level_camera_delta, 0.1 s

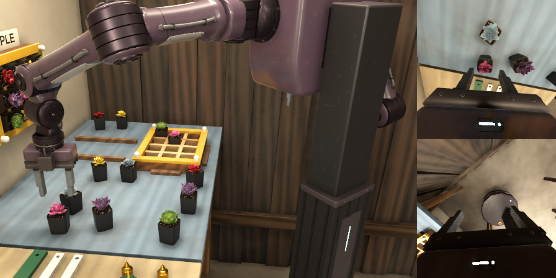R 371 438 1355, 0 100 0, 84 0 -55, 110. L -365 496 808, 0 100 -1, 100 0 5, 57. Base. Camera 1411, 1 40 92, 100 -2 0

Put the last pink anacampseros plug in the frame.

R500500500500500500500 L497505494500498500500 B500500500
